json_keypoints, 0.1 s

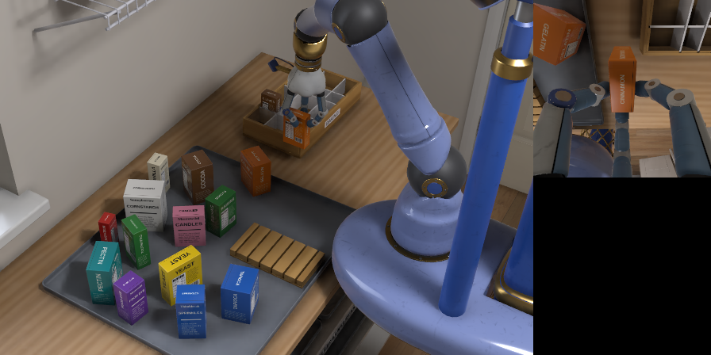R 442 -169 162, 2 0 -100, -53 -85 -1, 24, tips 0 -21 146, 19 11 146, -15 9 145. Base. Camera -266 1177 1273, 39 -65 -65, -85 -52 1
{"arm": {"points": [439.5, -169.1, 281.5, 453.8, -149.8, 161.9, 430.4, -187.5, 161.2], "thumb": [0.0, -21.1, 146.4], "index": [19.1, 10.8, 146.2], "middle": [-15.2, 8.8, 145.1]}, "base": [0.0, 0.0, 0.000]}

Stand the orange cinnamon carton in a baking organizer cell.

{"arm": {"points": [467.9, -212.4, 294.3, 479.6, -200.2, 174.6, 463.9, -225.5, 174.1], "thumb": [0.0, -12.1, 142.4], "index": [10.1, 2.9, 141.2], "middle": [-9.3, 5.2, 142.3]}, "base": [0.0, 0.2, 0.000]}
